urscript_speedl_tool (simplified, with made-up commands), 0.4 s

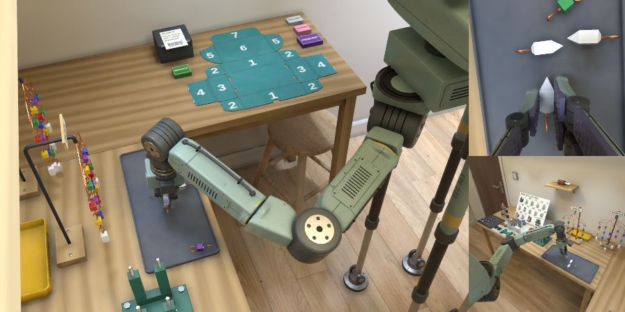R -210 930 790, -13 98 17, 97 9 22, 13. Base. Camera 983, -3 71 71, 100 4 0

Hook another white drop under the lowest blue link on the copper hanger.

speedl(in_tool([-0.054, -0.071, -0.036, 0.68, -0.43, 1.52]), a=5)
rq_move(237)
set_base([0.000, 0.000, 0.000])
